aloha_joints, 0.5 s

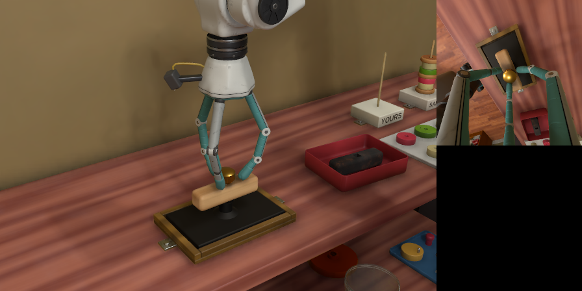R joints 129 9 -111 109 119 -68 144, 484 98 94, 0 0 -100, 55 -84 0, 40, tips 0 -26 200, 23 13 200, -23 14 200. Torso joints 292. Camera -106 564 526, 71 -54 -45, -61 -79 0
[2.249, 0.156, -1.933, 1.894, 2.084, -1.181, 2.514, 0.23, 0.000, -0.026, 0.200, 0.023, 0.013, 0.200, -0.023, 0.014, 0.200, 0.292]

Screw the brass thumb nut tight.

[2.106, 0.207, -1.794, 1.896, 1.964, -1.325, 1.462, 0.23, 0.000, -0.027, 0.200, 0.023, 0.013, 0.200, -0.022, 0.014, 0.200, 0.292]
